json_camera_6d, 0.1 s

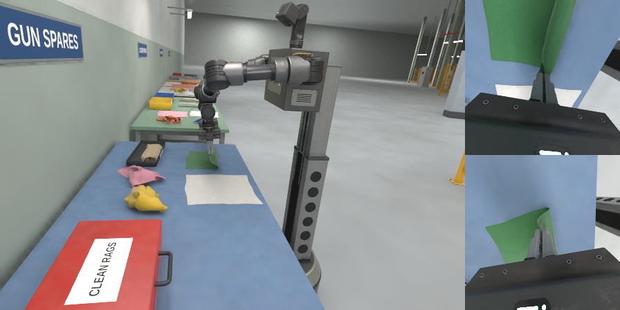R -128 -90 1714, 13 94 33, 99 -15 3, 3. L -113 -16 1467, 4 94 33, 99 -7 8, 2. Base. Camera 1351, 7 -95 -32
{"right": {"position": [-0.128, -0.090, 1.714], "rotation": [-0.078, -0.320, 0.944, 0.988, -0.151, 0.030], "gripper": 0.003}, "left": {"position": [-0.113, -0.016, 1.467], "rotation": [-0.100, -0.321, 0.942, 0.994, -0.072, 0.081], "gripper": 0.002}, "base": [0.000, 0.000, 0.000]}

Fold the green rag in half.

{"right": {"position": [-0.154, -0.079, 1.717], "rotation": [-0.078, -0.321, 0.944, 0.981, -0.191, 0.015], "gripper": 0.005}, "left": {"position": [-0.142, -0.004, 1.468], "rotation": [-0.100, -0.318, 0.943, 0.993, -0.095, 0.073], "gripper": 0.006}, "base": [0.000, 0.000, 0.000]}
